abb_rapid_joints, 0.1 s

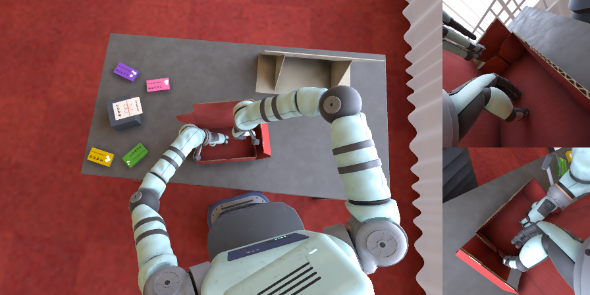R joints 100 28 -122 88 120 -50 6, 423 -88 906, -14 -56 -81, 19 79 -58, 29, tips 13 18 104, 18 60 105, 3 60 105. L joints 48 24 -62 66 103 -59 -44, 448 28 795, 0 0 -100, 3 100 0, 27, tips 13 -20 105, 18 -60 105, 3 -59 105. Torso joints 332. Base. Camera 199 66 1886, 21 -4 -98, -27 -96 -2
T_ROB_R: MoveAbsJ [100.3,27.7,-121.6,88.4,120.0,-49.7,6.3], vmax, fine, tool0;
T_ROB_R: g_MoveTo 29.1;
T_ROB_R: Set_thumb [12.7,18.2,104.1];
T_ROB_R: Set_index [17.5,59.7,105.2];
T_ROB_R: Set_middle [3.4,60.2,105.3];
T_ROB_L: MoveAbsJ [48.0,24.3,-62.2,65.7,102.6,-59.3,-44.2], vmax, fine, tool0;
T_ROB_L: g_MoveTo 26.7;
T_ROB_L: Set_thumb [12.7,-20.0,104.6];
T_ROB_L: Set_index [18.0,-59.6,105.4];
T_ROB_L: Set_middle [2.9,-58.9,105.0];
Set_torso [332.0];
Set_base [0.0,0.0,0.0];

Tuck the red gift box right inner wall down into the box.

T_ROB_R: MoveAbsJ [100.1,27.7,-121.4,88.0,120.3,-49.9,6.0], vmax, fine, tool0;
T_ROB_R: g_MoveTo 35.4;
T_ROB_R: Set_thumb [12.8,15.9,104.0];
T_ROB_R: Set_index [17.5,62.9,105.5];
T_ROB_R: Set_middle [3.4,63.1,105.4];
T_ROB_L: MoveAbsJ [47.4,23.4,-62.1,63.7,102.7,-58.9,-46.4], vmax, fine, tool0;
T_ROB_L: g_MoveTo 20.1;
T_ROB_L: Set_thumb [10.5,-26.6,103.5];
T_ROB_L: Set_index [18.4,-60.2,106.2];
Set_base [-0.1,0.0,0.0];
